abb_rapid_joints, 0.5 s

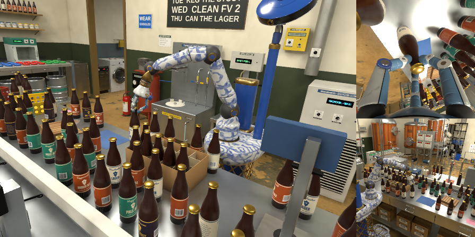R joints 36 20 -19 93 12 49 -15, 408 -417 228, 24 -24 -94, 67 -66 34, 22, tips 0 -18 146, 14 8 146, -21 10 146. Torso joints 585. Base. Camera 1250 480 632, -77 -54 -34, -59 80 5
MoveAbsJ [36.1,19.9,-19.3,92.9,12.4,49.2,-14.8], vmax, fine, tool0;
g_MoveTo 22.0;
Set_thumb [0.0,-17.9,145.9];
Set_index [14.0,8.1,145.8];
Set_middle [-20.5,10.1,146.1];
Set_torso [585.1];
Set_base [0.0,0.0,0.0];

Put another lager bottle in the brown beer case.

MoveAbsJ [35.6,13.0,-18.6,84.3,11.5,64.2,-17.4], vmax, fine, tool0;
g_MoveTo 18.1;
Set_thumb [0.0,10.3,128.6];
Set_index [-18.9,-10.0,118.8];
Set_middle [16.4,-10.0,119.1];
Set_base [0.0,0.1,0.0];
